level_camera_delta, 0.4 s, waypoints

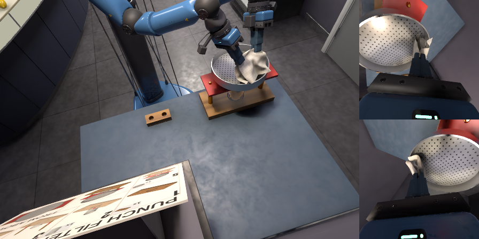R 138 580 597, 48 86 -16, -52 43 73, 3. L 207 580 646, 0 86 -52, 52 -44 -73, 4. Base. Camera 886, -11 84 53, 99 13 0

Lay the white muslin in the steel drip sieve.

R471541538505500505497 L473540538506499504498 B500500500
